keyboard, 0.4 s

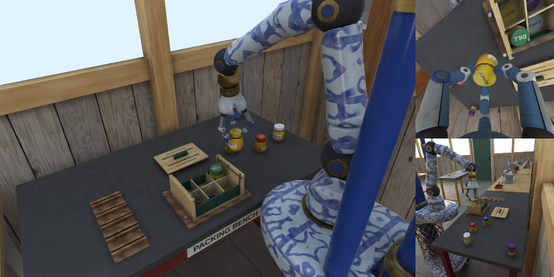R 73 478 828, 12 99 9, -91 7 40, 38, tips 0 -27 146, 24 13 146, -23 13 146. Base. Camera 660, -2 52 86, 100 5 0

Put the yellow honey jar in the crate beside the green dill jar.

> a33 f2 s81 x14
